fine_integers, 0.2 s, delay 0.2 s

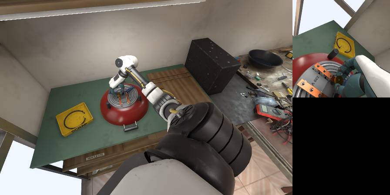R 499 -349 141, -1 0 -100, 49 87 -1, 15, tips 15 32 124, 24 63 125, 6 61 125, -10 40 62, -21 40 56. Base. Head -51 51. Camera 40 -65 732, 40 -49 -78, -78 -63 0
49913,-34893,14054,-8014,-30277,114,1504,1496,3190,12363,2437,6254,12497,585,6133,12479,-980,4012,6159,-2079,3981,5568,0,0,0,-8902,8883

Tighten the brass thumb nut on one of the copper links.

49880,-34754,14102,-19946,-24154,15,45,1741,5595,11459,2122,4883,12000,571,4843,11878,-973,4053,5762,-2072,3961,5287,-7,4,2,-8898,8883
